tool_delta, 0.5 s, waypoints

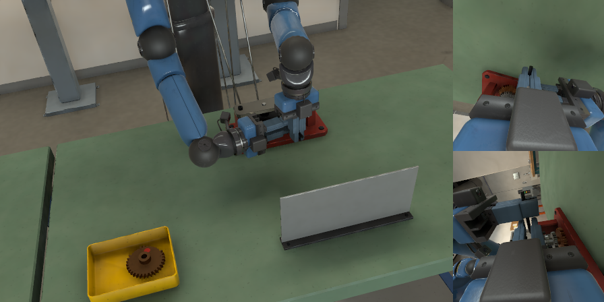R 84 699 957, 92 0 38, 0 100 0, 14. L 107 710 927, 0 100 0, -92 0 -38, 5. Base. Camera 807, -6 63 78, 100 10 0

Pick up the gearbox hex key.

R500500492500500500510 L500500500500500500495 B500500500
